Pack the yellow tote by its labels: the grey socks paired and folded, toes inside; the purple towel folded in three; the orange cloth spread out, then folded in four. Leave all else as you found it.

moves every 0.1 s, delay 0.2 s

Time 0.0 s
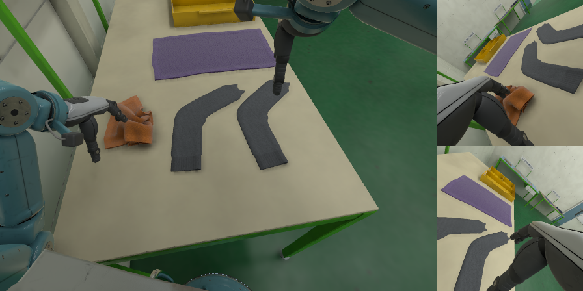C555 R529563341500600500521500598096t515488623i521606624m504606625e589532286 L436596324500600500479500402096t515512623i521394624m504394625e411604262 E512555

hold
R500496500e498505500 L500497500e495495499
R500488499e493510500 L500489499e487484497
R499480499e489510498 L500480499e481473496
R499476499e486506497 L500476500e480467496
R500477500e485503496 L500477500e481466495
R501483501e485504495 L500481500e483469493
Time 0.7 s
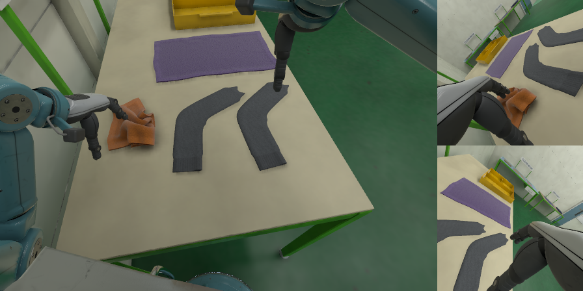C555 R529562343500600500521500598096t515488623i521606624m504606625e586540288 L437595326500600500479500402096t515512623i521394624m504394625e407603263 E512555

R500491501e486511497 L500489500e484477494
R500498501e489513499 L500497501e488488497
Re494509500 L500501501e494497500
R497499499500500500500e501499500 L498500500500500500500e501501500
L497500499
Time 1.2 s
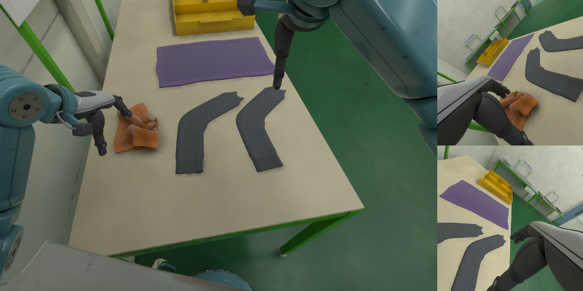C556 R530564346499600500521500598096t515488623i521606624m504606625e579551289 L437596329500600499479499402096t515512623i521394624m504394625e398597264 E512555

L498501499500500499500
hold
hold
hold
Le506504501
Le510506501
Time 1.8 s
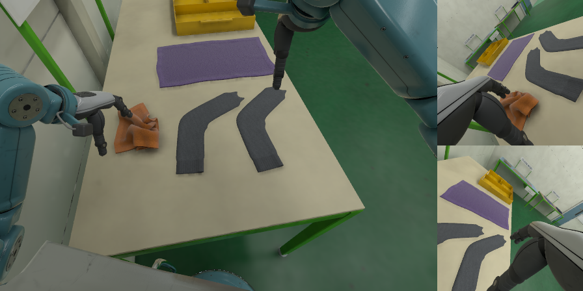C556 R530564346499600500521501598096t515488623i521606624m504606625e579551289 L438597329501600500479500402096t515512623i521394624m504394625e399597264 E512555

Le512506501
hold
hold
hold
hold
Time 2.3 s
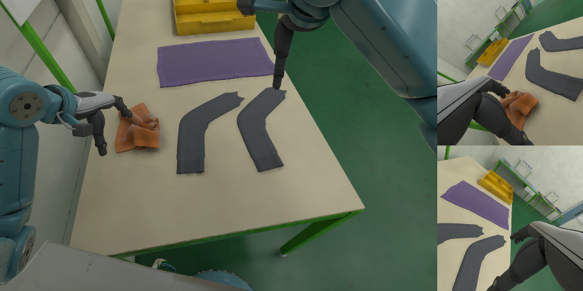C555 R530564346499600500521500598096t515488623i521606624m504606625e580551289 L438597329501600500479500402096t515512623i521394624m504394625e404600264 E512555

hold
B500497502
B500490506
R501500500 B500482512
B499474517
B499467521
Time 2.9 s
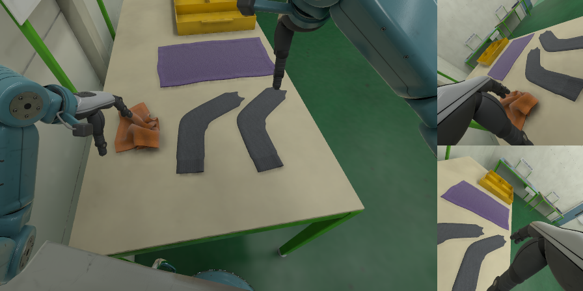C556 R530564346500600500521501598096t515488623i521606624m504606625e581551289 L438597329501600500479500402096t515512623i521394624m504394625e404600264 E512555

B500461525
B500455529
B500449533
B500444537
B501440540
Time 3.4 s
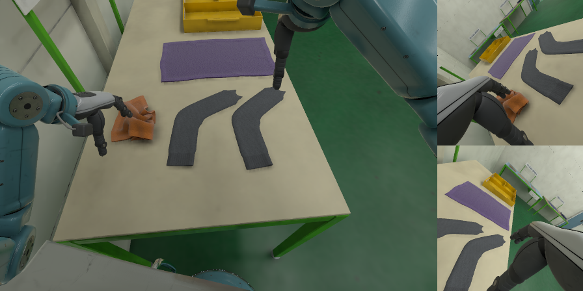C556 R530564346500600500521501598096t515488623i521606624m504606625e580551289 L438597329501600500479500402096t515512623i521394624m504394625e404600264 E512555

B501436542
B501433543
B501431545
B501429546
B501429546
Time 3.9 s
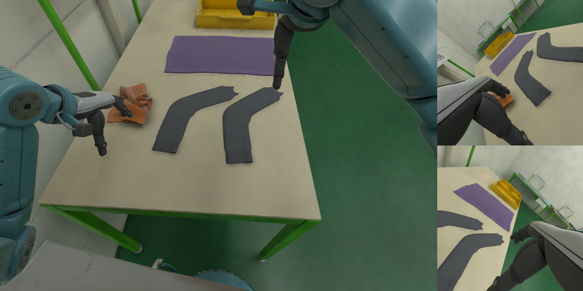C555 R530564346499600500521501598096t515488623i521606624m504606625e580551289 L438597329501600500479500402096t515512623i521394624m504394625e404600264 E512555

B501430546
B501431545
B501432544
B501435542
B500439540
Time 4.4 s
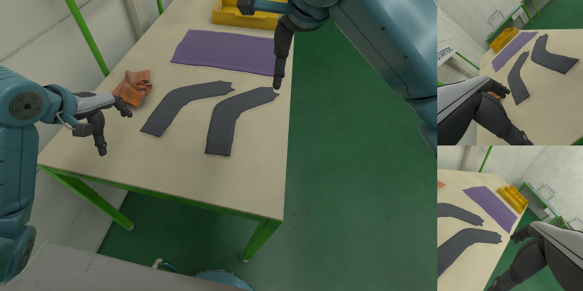C555 R530564346499600500521500598096t515488623i521606624m504606625e580551289 L438597329501600500479500402096t515512623i521394624m504394625e404600264 E512555

B500444537
B500449533
B500454530
B500460526
B500467522
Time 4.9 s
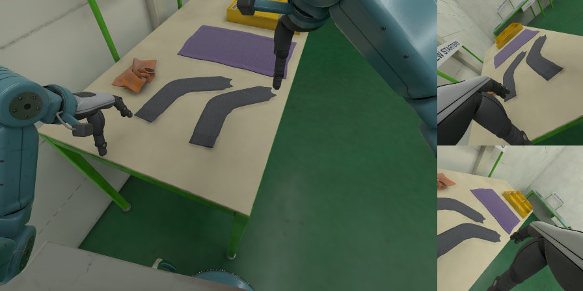C555 R530564346499600500521500598096t515488623i521606624m504606625e580551289 L438597329501600500479500402096t515512623i521394624m504394625e404600264 E512555

B500474517
B499481512
B499488507
B500495503
B503495504
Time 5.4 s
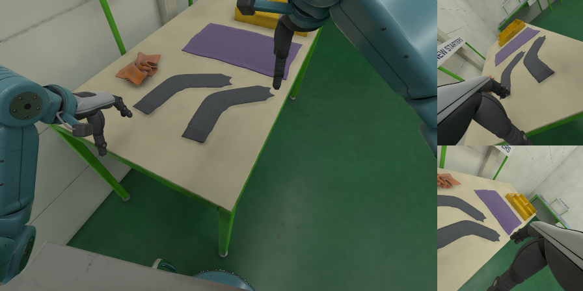C555 R530564346499600500521501598096t515488623i521606624m504606625e580551289 L438597329501600500479500402096t515512623i521394624m504394625e403600264 E512555

B508488509
B513477516
B518468523
B522461528
B526455532
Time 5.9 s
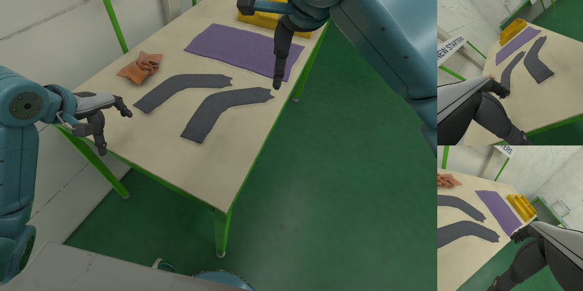C555 R530564346500600500521500598096t515488623i521606624m504606625e581551289 L438597329501600500479500402096t515512623i521394624m504394625e404600264 E512555

B530450536
B532446539
B534444541
B535443542
B534443542
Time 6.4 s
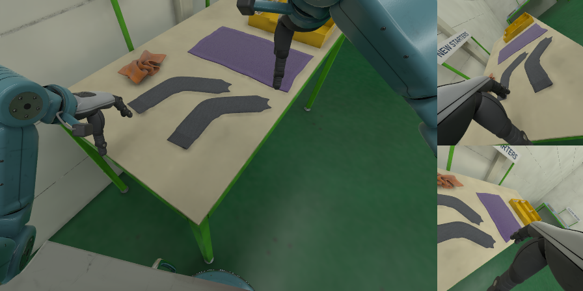C555 R530564346499600500521500598096t515488623i521606624m504606625e580551289 L438597329501600500479500402096t515512623i521394624m504394625e404600264 E512555

B533444541
B532447539
B529451536
B525457532
B521463527
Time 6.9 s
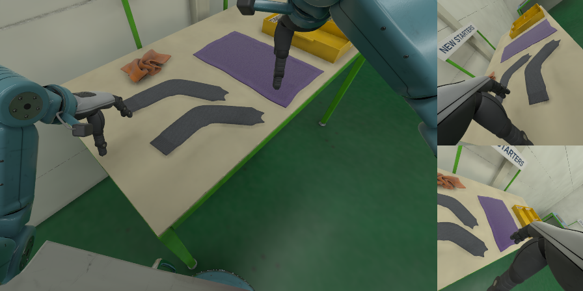C555 R530564346499600500521500598096t515488623i521606624m504606625e580551289 L438597329501600500479500402096t515512623i521394624m504394625e403600264 E512555

B517471521
B512479515
B507487509
B504495504
B508497505
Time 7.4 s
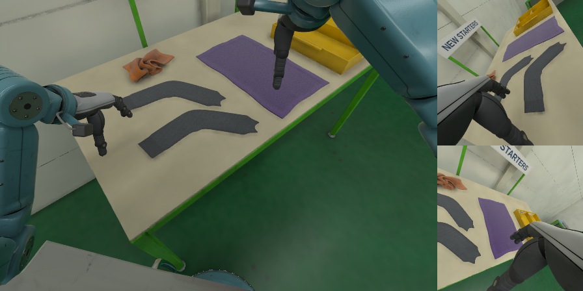C556 R530564346499600500521501598096t515488623i521606624m504606625e580551289 L438597329501600500479500402096t515512623i521394624m504394625e403600264 E512555

B519494512
B531489521
B542486528
B551483533
B557481536
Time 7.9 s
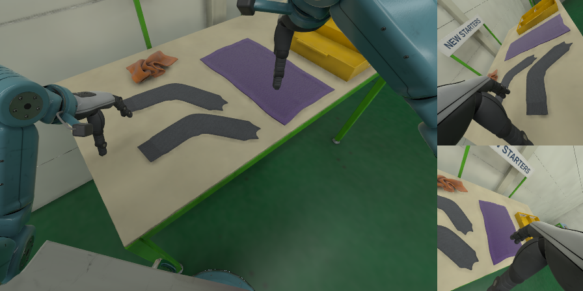C555 R530564346499600500521500598096t515488623i521606624m504606625e580551289 L438597329501600500479500402096t515512623i521394624m504394625e404600265 E512555

B560480539
B560481539
B557482538
B553483535
B546485531
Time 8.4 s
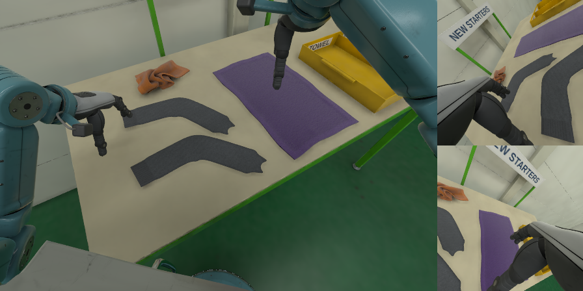C556 R530564346499600500521501598096t515488623i521606624m504606625e580551289 L438597329501600500479500402096t515512623i521394624m504394625e403600264 E512555

B537487524
B526491517
B514495510
hold
hold
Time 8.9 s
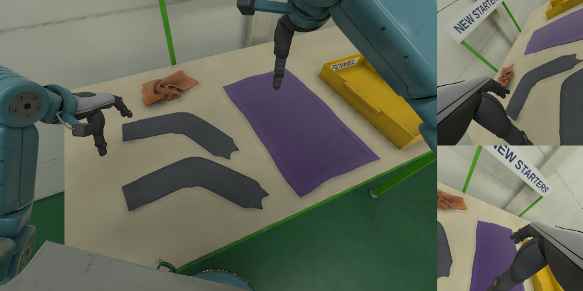C556 R530564346499600499521501598096t515488623i521606624m504606625e580551288 L438597329501600499479500402096t515512623i521394624m504394625e403600264 E512555

hold
hold
hold
hold
hold
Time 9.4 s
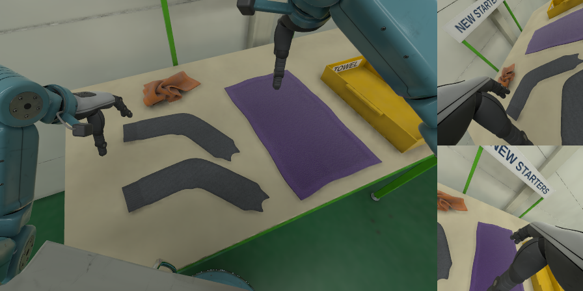C555 R530564346499600500521500598096t515488623i521606624m504606625e580551289 L438597329501600500479500402096t515512623i521394624m504394625e404600264 E512555

E493499
E473496
E448492
E433489
E441490
hold
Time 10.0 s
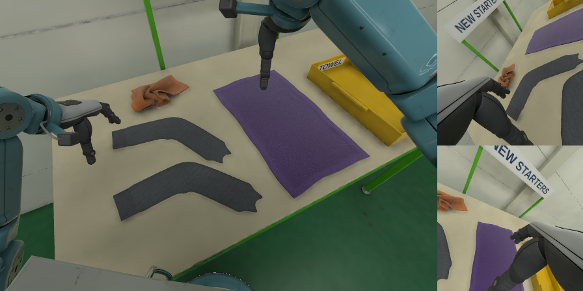C555 R519564348499600500512500599096t515488623i521606624m504606625e574552296 L429597323501600500488500401096t515512623i521394624m504394625e401600255 E507554

hold
hold
hold
hold
hold
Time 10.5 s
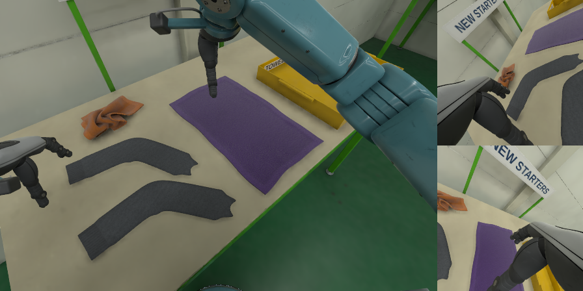C553 R495565349499600499492500600096t515488623i521606624m504606625e560552309 L412598306501600500508500400096t515512623i521394624m504394625e398601234 E495552

hold
R498504499500498500500t500505501i500495501m500495500 L498502502500502500500t500495501i500505501m500505500e496498497
R496509498500495500500t500510501i500490501m500489500e506501500 L497504504500505500500t500490501i500510501m500511500e491494494
R494517496500491500500t500511501i500488501m500488500e511502499 L494507507500509500500t500489501i500512501m500512500e486491492
R492522495500488500500t500512500i500488500m500488500e511507498 L492509510501512500500t500488500i500512500m500512500e487492493
R489529494500485501500t500512500i500489500m500488500e509516496 L490511513501515500500t500488500i500511500m500512500
R487532493501482501500t500512500i500489500m500488500 L488513515501517500500t500488500i500511500m500512500
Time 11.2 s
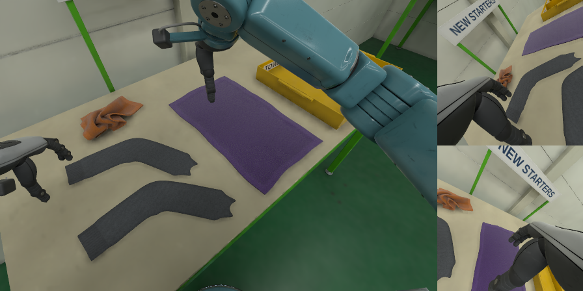C553 R493570348500600500482500598082t515498624i521594626m504596625e562553309 L410600308501600500499500400082t515502624i521406626m504405625e395599232 E495552

R487533493501482500500t500510500i500495500m500496500 L488513515501518500500t500490500i500505500m500504500
R487533492501482500500t500502500i500499500m500499500 L488513515501518500500t500498500i500501500m500501500
R486533493500482501500t500503500i500498500m500498500 L488513516501518500500t500496500i500503500m500502500
R486534493500481501500t501513499i500490499m500493499 L488514516501518500500t500487499i500510499m500507499
R487534493500482501500t500501500i500498500m500498500 L488514515501518500500t500498500i500501500m500501500
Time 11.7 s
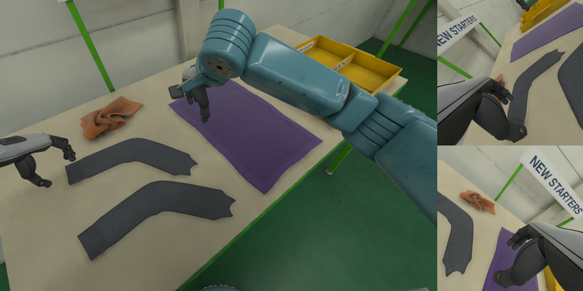C553 R486587344499600501453499588059t515511624i521584626m504585625e566562307 L404606316501600501468501405059t515489624i521416626m504415625e391595232 E495552

R487533492501482500500t500498500 L488514515501519500500t500503500m500501500
R487533493501482500500m500502500 L488513515501519500500i500495500m500498500
R487533493500482501500 L488513515501518500500
R487534493500482501500 L488513515500518500500
R487533492501482501500e496508496 L488513515500518500500
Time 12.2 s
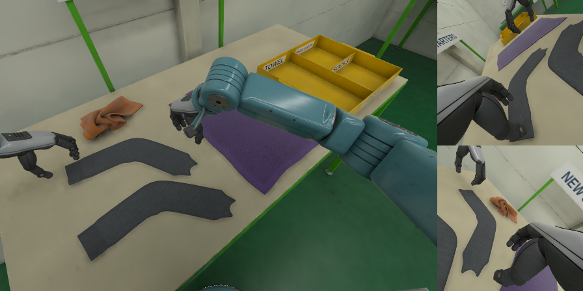C553 R479604340499600501426498568055t515512624i521582626m504583625e566570303 L398614324502600501439502421055t515488624i521418625m504418625e387591239 E495552

R489529493501484500500 L489512514501516500500
R491523495500487500500 L491511512501514500500
R493516497500491501500 L493508508501511501500
R496510498500495501500 L496505506500507501500
R498505499500498500500 L498502503500503500500
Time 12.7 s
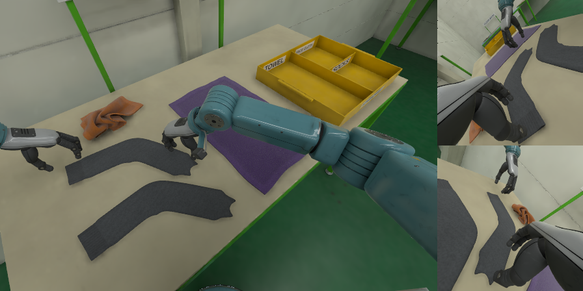C553 R473619337498600501410497544056t515512624i521582626m504582625e564575301 L393620331503600501419503442056t515489624i521417625m504417625e387586251 E495552

L499501501500501500500
hold
L500500500
hold
R501503500 L500503500
R501509500500500501500 L500510500
R501516501501499502500 L500517501501500499500
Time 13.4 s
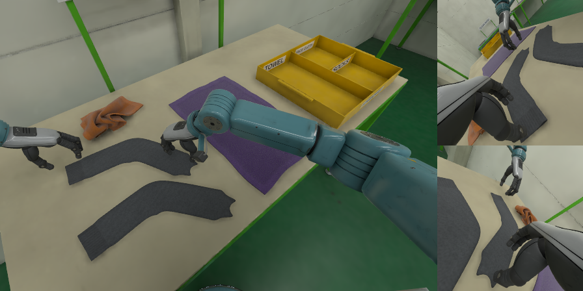C553 R472621337497600501409497542056t515512624i521582626m504582625e563576301 L392621332502600502416503446056t515489624i521417625m504417625e387584254 E495552

R501522501 L500522502502500498500
R501523501501500502500 L500523502
R500520501501500502500 L500520501501500498500
R501513501 L500513500
R500506500 L500506500
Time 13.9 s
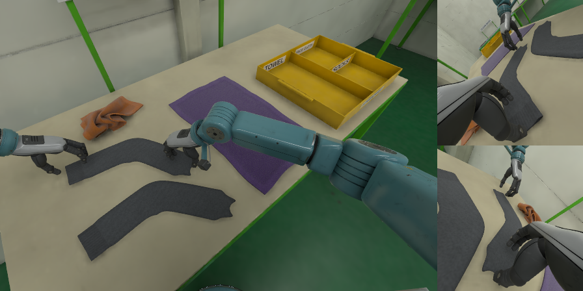C553 R473629337495600502409494541056t515512624i521582626m504583625e563580298 L392630333504600503416506446056t515489624i521417625m504417625e390586254 E495552

hold
hold
hold
R500501500 L500501500
R500502500 L500502500
R500503500 L500502500
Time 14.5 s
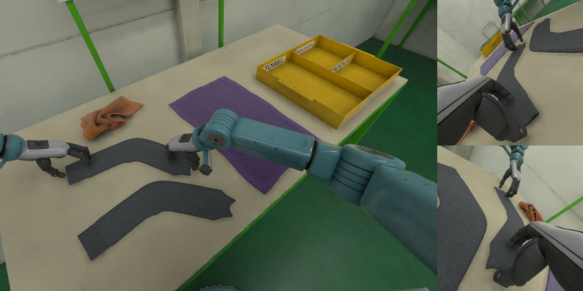C553 R473633337494600503409493541056t515512624i521582626m504583625e563581297 L392633333506600504416507446056t515489624i521417625m504417625e390587255 E495552

L500503501
R500503500 L500503501
R500503500 L501503500
R500503500 L501503500
R500503500 L500503500
